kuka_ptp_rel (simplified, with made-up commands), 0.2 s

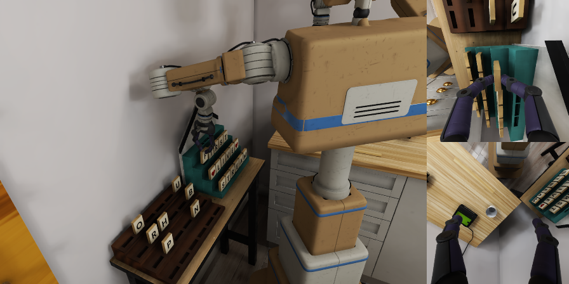R joints 126 3 -106 80 -84 38 74, 397 -101 1304, 0 0 -100, 0 100 0, 126, tips 0 -74 146, 0 74 147. L joints 63 63 -85 109 -76 -24 6, 313 413 1002, 7 9 -99, 61 78 11, 7, tips 0 11 145, 0 -12 147. Torso joints 717. Base. Camera -705 515 1646, 85 -12 -51, -18 -98 -6

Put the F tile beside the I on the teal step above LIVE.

R: PTP_REL {A1 0.19, A2 -0.07, A3 0.02, A4 -0.12, A5 -0.13, A6 0.19, A7 -0.10}
L: PTP_REL {A1 2.71, A2 -1.66, A3 -3.65, A4 -2.12, A5 1.67, A6 0.83, A7 -0.21}
L: GRIP(0.0)
SET_torso({t1 -1.3})
